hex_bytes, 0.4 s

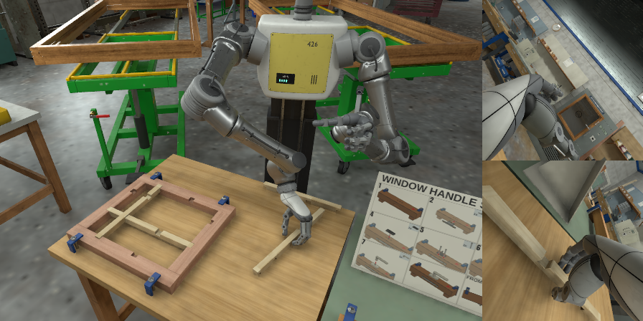R 165 799 745, -25 93 -26, 73 0 -69, 36, tips 14 25 134, 25 77 136, 7 77 136, -11 77 131. L 219 368 688, -91 -16 -39, -41 14 90, 104, tips 9 10 133, 25 -112 135, 6 -113 135, -11 -113 131. Base. Camera 821, 0 56 83, 100 0 0

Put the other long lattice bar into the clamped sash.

8077FE812800800800BCB81588F80C8008008008037B680F800800800800800800800800800000800800800800800800800800800800800800800800800
